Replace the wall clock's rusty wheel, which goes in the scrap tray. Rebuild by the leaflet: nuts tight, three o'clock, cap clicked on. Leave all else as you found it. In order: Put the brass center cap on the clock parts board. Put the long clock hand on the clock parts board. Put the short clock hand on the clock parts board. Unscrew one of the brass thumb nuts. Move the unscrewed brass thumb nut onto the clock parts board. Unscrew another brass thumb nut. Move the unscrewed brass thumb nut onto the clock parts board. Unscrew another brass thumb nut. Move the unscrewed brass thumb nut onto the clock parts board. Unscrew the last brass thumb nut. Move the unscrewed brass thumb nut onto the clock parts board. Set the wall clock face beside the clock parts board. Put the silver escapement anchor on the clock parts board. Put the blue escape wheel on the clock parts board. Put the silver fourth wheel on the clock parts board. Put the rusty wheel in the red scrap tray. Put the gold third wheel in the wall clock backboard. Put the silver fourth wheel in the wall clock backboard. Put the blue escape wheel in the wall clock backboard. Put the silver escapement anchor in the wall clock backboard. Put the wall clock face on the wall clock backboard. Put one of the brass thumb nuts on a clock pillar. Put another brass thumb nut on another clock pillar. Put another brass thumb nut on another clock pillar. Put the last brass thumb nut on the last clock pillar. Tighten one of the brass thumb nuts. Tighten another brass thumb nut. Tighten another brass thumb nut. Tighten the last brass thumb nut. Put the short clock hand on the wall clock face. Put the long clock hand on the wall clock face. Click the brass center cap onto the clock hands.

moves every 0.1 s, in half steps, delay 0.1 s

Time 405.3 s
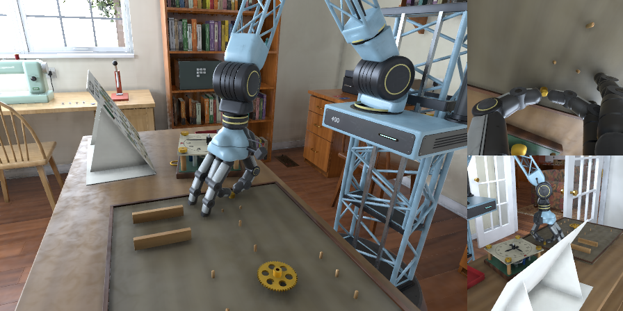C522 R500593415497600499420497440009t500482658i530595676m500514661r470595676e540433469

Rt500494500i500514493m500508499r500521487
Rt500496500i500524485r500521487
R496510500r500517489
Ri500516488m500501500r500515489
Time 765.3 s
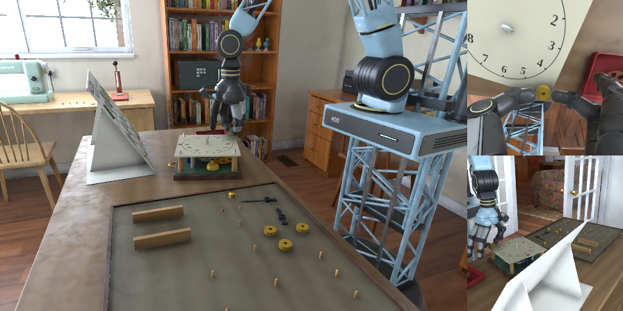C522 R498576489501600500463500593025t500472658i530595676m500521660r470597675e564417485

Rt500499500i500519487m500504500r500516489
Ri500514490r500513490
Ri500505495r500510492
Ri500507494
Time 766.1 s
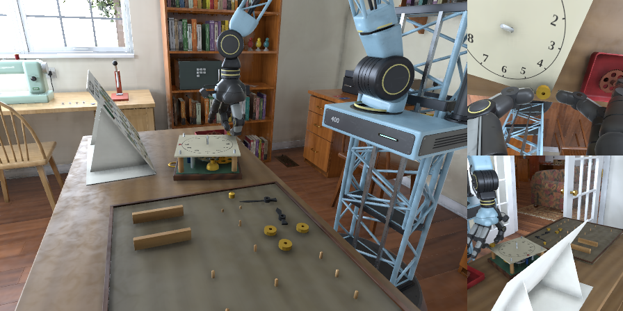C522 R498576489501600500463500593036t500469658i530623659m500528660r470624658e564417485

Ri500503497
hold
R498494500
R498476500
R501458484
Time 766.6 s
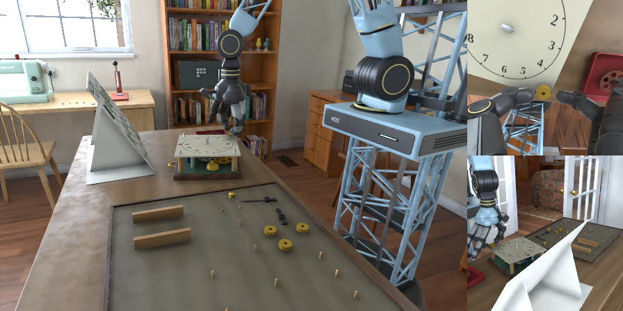C522 R498576489501600500463500593036t500469658i530622659m500528660r470624658e564417485

R506452456500504498500
R514464425500508498500
R520484401500512500500
R522498391500512500500
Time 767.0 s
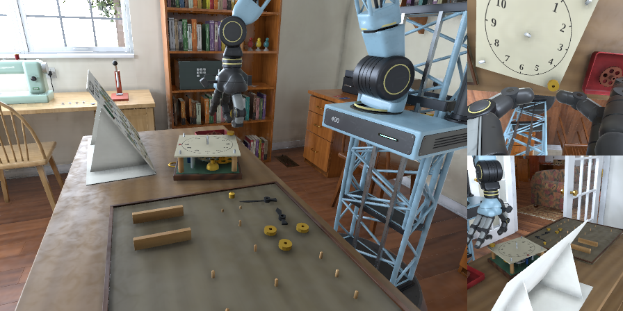C522 R500567481501600500465500594036t500469658i530622659m500529660r470624657e572413483

R522502387500512500500
R522504387500512500500
R524504387500512500500
R522504387498512500500
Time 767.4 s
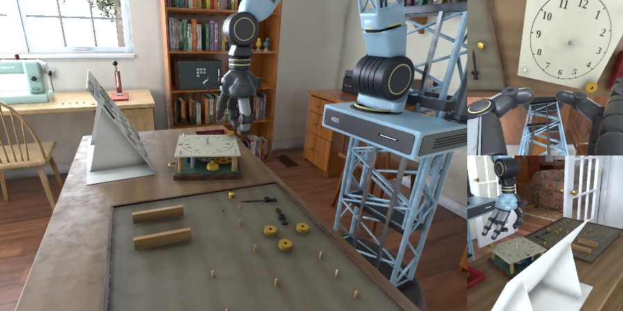C522 R505566459500600501474499597036t500469658i530622659m500529660r470624657e576413476

R522502387498512500500
R522502387498512500500
R522502387498512500500
R522504387498512500500
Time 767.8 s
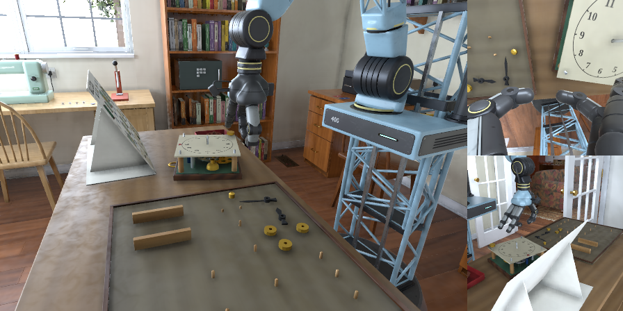C522 R510566437500600501483499598036t500469658i530622659m500529660r470624657e577414468

R522504387498512500500
R522502387498512500500e517500475
R522502387498512500500e517502475
R522504389500512500500e518504471
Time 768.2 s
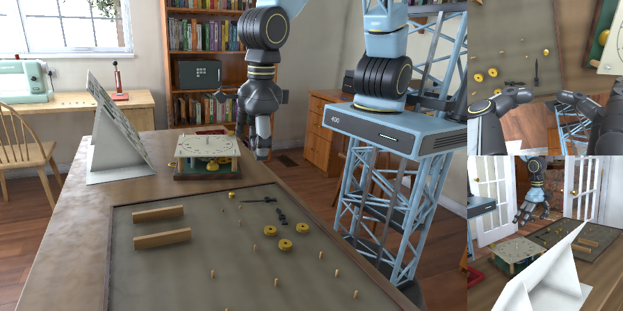C522 R515566414500600500491500600036t500469658i530622659m500529660r470624657e577416459

R524504387500512500500
R524502385498512500500
R522502387498512500500
R520514389498512500500
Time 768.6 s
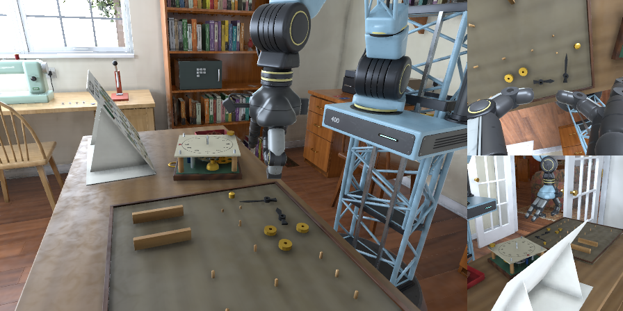C522 R521566392500600501500499600036t500469658i530622659m500529660r470624657e577420449

R520534395498512500500
R517558413498510500500
R511580441498506500500
R506582468
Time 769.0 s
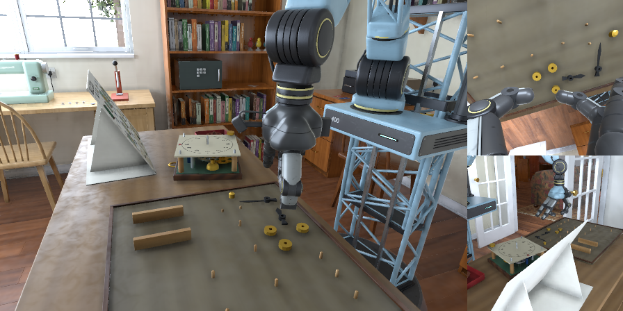C522 R525571371500600500509500600036t500469658i530622659m500529660r470624657e575426435

R501568488
R498542498
R498522502
hold
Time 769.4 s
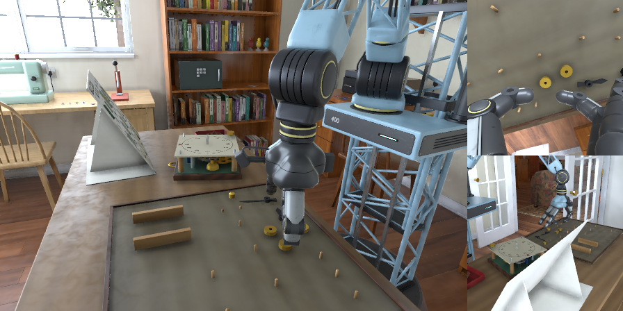C522 R526584367500600500510500600036t500469658i530622659m500529660r470624657e571433427

hold
hold
R496514500
R496526502
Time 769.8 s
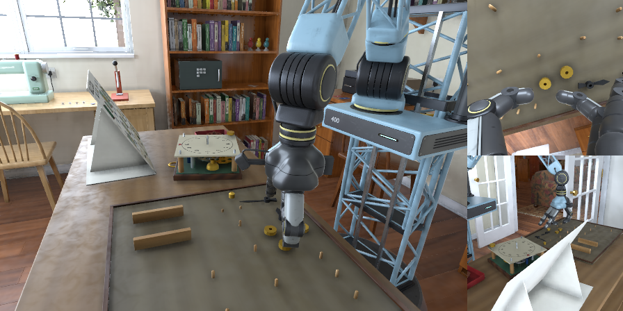C522 R526585367500600500510500600036t500469658i530622659m500529660r470624657e571433427

R498534502
R498536502
R498532500
R496528500
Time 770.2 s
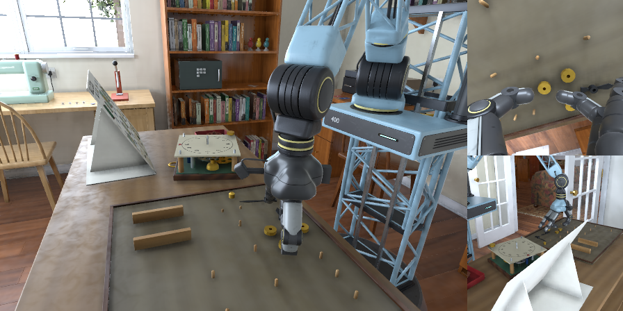C522 R526590367500600500509500600036t500469658i530622659m500529660r470624657e569436425

hold
R498508500
hold
Rt500504500i500503497m500496500
Rt500505500m500495500
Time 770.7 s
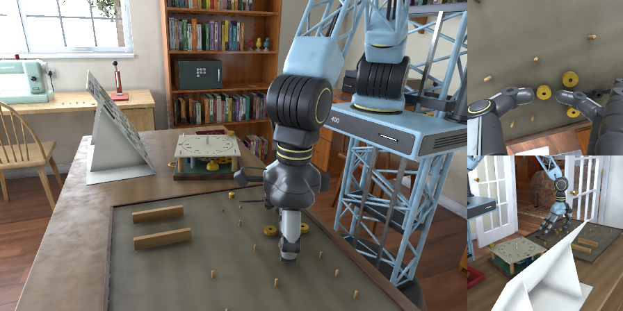C522 R526594367500600499510501600036t500469658i530622659m500529660r470624657e568437423

Rm500495500
Rt500504500i500503497m500495500
Rm500495500
Rt500503500m500495500
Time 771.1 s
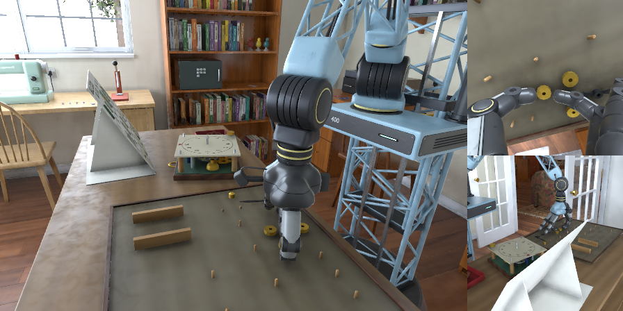C522 R526594367500600499510501600025t500474658i530621660m500523660r470624657e568437423

Rt500503500m500495500
Rt500504500m500495500
Rt500499500m500499500
Rt500501498i500503497m500497498r500499501
Rt500502498i500499500m500495497r500494505
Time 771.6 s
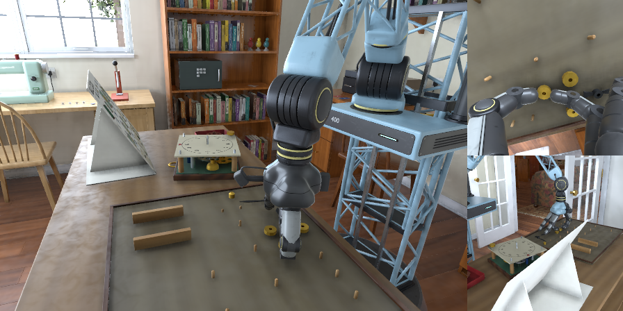C522 R526593367500600499510501600019t500476659i530621660m500519661r470624657e568437423

Rt500504498i500498502m500494497r500493506
Ri500498501m500495498r500492506
Ri500499500r500493505
Rm500494498r500494505
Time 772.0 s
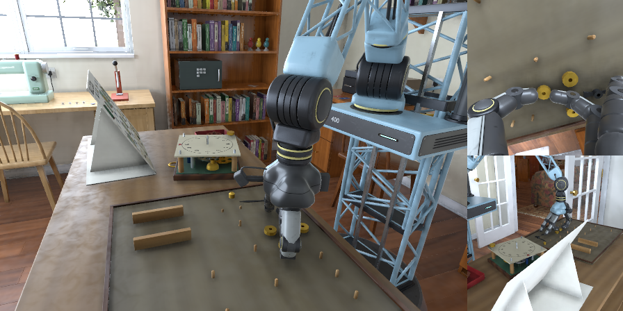C522 R526593367500600499510501600018t500476658i530616665m500518660r470616664e568437423

Rt500504498i500501499r500492505
R498500498t500505498i500501499m500493497r500493505
R498492498i500501499m500492497r500497502
R498484500t500506497i500501500m500491496r500494503e521472523
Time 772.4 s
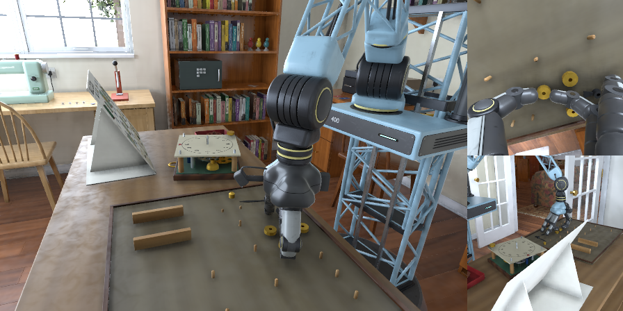C522 R526593367500600500510500600018t500476658i530610669m500518660r470608670e568437423

R498480500i500501499m500490496e523470525
R496484500t500507497i500501499r500494503e523474521
Ri500498501r500493504e521478517
R498500498i500494503r500492504
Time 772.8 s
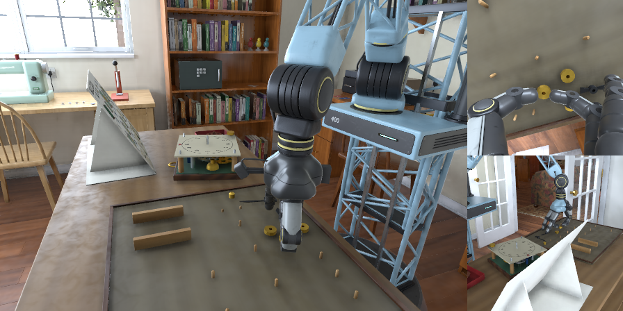C522 R526589367500600499510501600018t500476658i530609669m500517661r470602672e569435425

hold
Ri500494503m500490495
R498500500i500493503
R496484502
